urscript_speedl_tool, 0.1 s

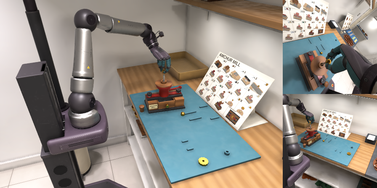R 99 504 1098, 2 100 -3, 70 -3 -71, 12, tips 15 32 124, 24 58 125, 6 59 126, -10 43 56, -22 42 51. Base. Camera 748, -3 51 86, 100 5 0

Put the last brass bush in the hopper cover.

speedl(in_tool([0.001, -0.002, 0.015, 0.00, 0.00, 0.00]), a=5)
rq_move(255)
set_thumb([0.000, 0.000, 0.000])
set_index([0.000, 0.000, 0.000])
set_middle([0.000, 0.000, 0.000])
set_ring([0.000, 0.000, 0.000])
set_little([0.000, 0.000, 0.000])
set_base([0.000, 0.000, 0.00])
